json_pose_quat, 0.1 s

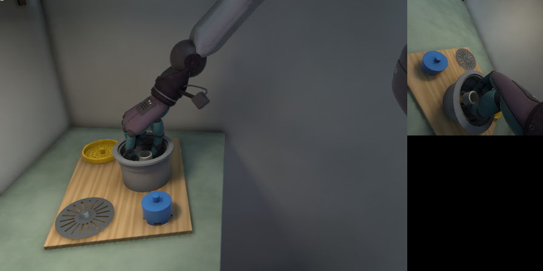R 610 0 895, 12 -11 -99, 64 77 -1, 16, tips 15 25 124, 15 67 125, 6 45 63, -10 43 57, -22 41 51. Base. Camera 308 493 1262, 27 -83 -49, -95 -31 0
{"arm": {"position": [0.610, 0.000, 0.895], "rotation": [0.075, 0.339, 0.937, -0.034], "gripper": 0.016, "thumb": [0.015, 0.025, 0.124], "index": [0.015, 0.067, 0.125], "middle": [0.006, 0.045, 0.063], "ring": [-0.010, 0.043, 0.057], "little": [-0.022, 0.041, 0.051]}, "base": [0.000, 0.000, 0.000]}

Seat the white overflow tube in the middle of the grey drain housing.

{"arm": {"position": [0.607, 0.004, 0.886], "rotation": [0.106, 0.337, 0.934, -0.057], "gripper": 0.001, "thumb": [0.016, 0.034, 0.122], "index": [0.016, 0.059, 0.123], "little": [-0.021, 0.041, 0.051]}}
